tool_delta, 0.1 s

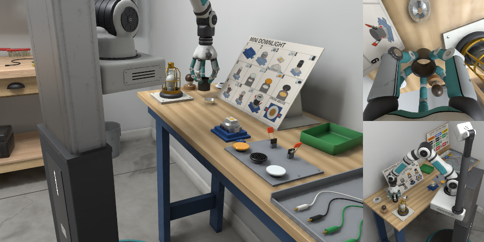R 103 323 1372, 0 100 0, -65 0 76, 51, tips 0 -33 146, 31 -11 146, 20 27 147, -20 27 146, -31 -10 147. Base. Camera 405, 0 36 93, 100 0 0

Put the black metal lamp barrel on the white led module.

R530452488501500490485t500508497i489504496m491489495r508489495l513505494 B500500500
